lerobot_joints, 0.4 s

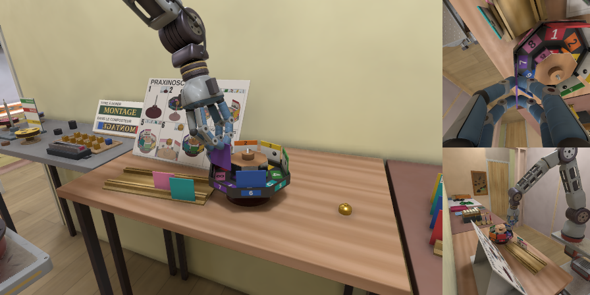R joints 22 21 115 -30 46 15, 690 -266 170, -9 -35 -93, 96 -27 1, 0, tips 19 -6 147, 18 7 147, -18 7 146, -18 -6 146. Torso joints 441. Base. Camera 228 -565 380, 79 49 -37, 51 -86 -5
{"j1.pos": 21.8, "j2.pos": 20.6, "j3.pos": 114.7, "j4.pos": -29.7, "j5.pos": 46.1, "j6.pos": 15.1, "grip.pos": 0, "thumb_x.pos": 18.6, "thumb_y.pos": -5.8, "thumb_z.pos": 146.9, "index_x.pos": 18.4, "index_y.pos": 7.4, "index_z.pos": 147.0, "middle_x.pos": -18.4, "middle_y.pos": 7.3, "middle_z.pos": 146.2, "ring_x.pos": -18.4, "ring_y.pos": -6.1, "ring_z.pos": 145.9, "t1.pos": 440.8, "forward.pos": 0.0, "left.pos": 0.0, "turn_left.pos": 0.0}

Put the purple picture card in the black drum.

{"j1.pos": 22.1, "j2.pos": 24.1, "j3.pos": 116.6, "j4.pos": -32.1, "j5.pos": 41.0, "j6.pos": 18.1, "grip.pos": 0, "thumb_x.pos": 18.6, "thumb_y.pos": 8.8, "thumb_z.pos": 139.7, "index_x.pos": 18.4, "index_y.pos": -14.1, "index_z.pos": 135.3, "middle_x.pos": -18.4, "middle_y.pos": -11.4, "middle_z.pos": 136.5, "ring_x.pos": -18.4, "ring_y.pos": 11.3, "ring_z.pos": 136.5, "t1.pos": 440.8, "forward.pos": 0.0, "left.pos": 0.0, "turn_left.pos": 0.0}
